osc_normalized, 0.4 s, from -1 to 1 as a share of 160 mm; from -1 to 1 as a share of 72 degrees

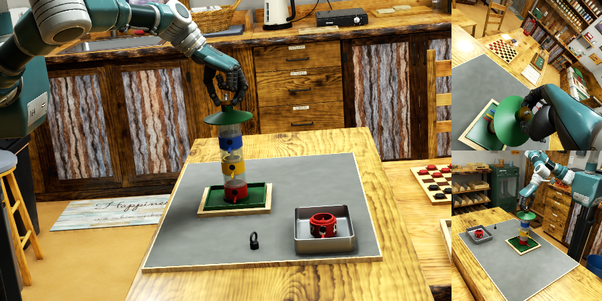R 580 -19 269, -1 0 -100, 100 5 -1, 23, tips 10 28 123, 24 66 124, 6 67 124, -10 40 63, -21 39 56. Base. Camera 791 -1610 644, -13 95 -30, 99 11 -10

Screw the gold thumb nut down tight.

[0.002, 0.007, -0.002, -0.005, -0.002, -0.598, 0.83, 0.006, -0.004, 0.004, 0.000, 0.000, 0.000, -0.003, -0.007, -0.004, 0.001, -0.001, -0.016, -0.004, 0.005, -0.021, 0.000, 0.000, 0.001]
